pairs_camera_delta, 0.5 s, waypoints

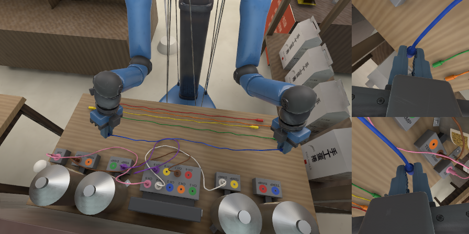R -259 57 618, -31 67 68, -54 47 -70, 12. L 384 109 588, 27 70 66, -38 -56 74, 12. Base. Camera 1541, -2 -48 -88

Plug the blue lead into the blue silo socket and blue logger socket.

R: position x=+150 y=+92 z=-66 rotation rx=-10.9 ry=+33.5 rz=-0.7 grip=-12 | L: position x=-1 y=+75 z=-55 rotation rx=-8.6 ry=-33.6 rz=-0.4 grip=-12 | base forward=+0 left=+0 turn_left=+0.0
